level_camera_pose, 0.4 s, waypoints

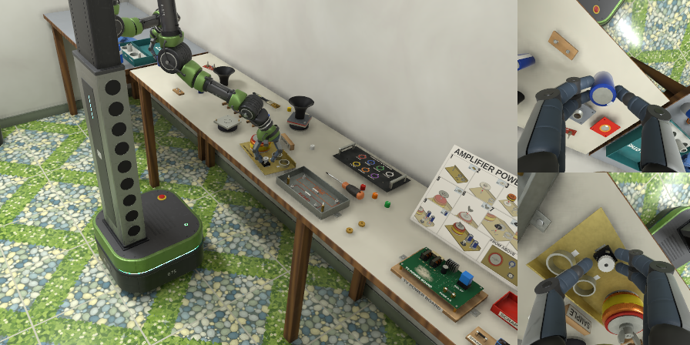R 75 1061 1596, 0 100 -1, -100 0 5, 32, tips 0 -25 146, 12 24 146, -12 24 146. L -462 946 2308, 0 100 0, -96 0 29, 26, tips 0 22 145, 12 -21 146, -12 -21 146. Base. Camera 1101, 2 58 82, 100 -4 0
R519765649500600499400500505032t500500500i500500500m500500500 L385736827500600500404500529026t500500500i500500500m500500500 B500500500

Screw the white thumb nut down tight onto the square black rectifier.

R519765649500600500412500453032 L385736827500600500404500529011t500485495i500513496m500513496
